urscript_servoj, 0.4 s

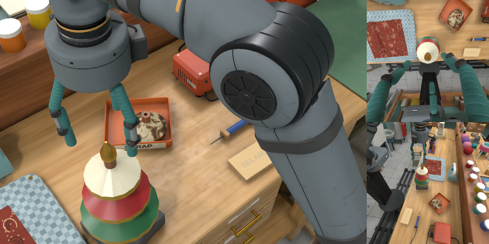R joints 50 -68 26 64 -35 109 123, 535 1 357, 0 0 -100, 64 -77 0, 96. Torso joints 849. Camera 142 171 890, 48 -40 -78, -63 -78 1
servoj([0.8696, -1.1819, 0.4538, 1.1222, -0.6086, 1.8981, 2.1460])
rq_move(64)
set_torso([0.849])

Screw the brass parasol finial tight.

servoj([0.9757, -1.3683, 0.2558, 1.3370, -0.5974, 1.8757, 2.2376])
rq_move(0)
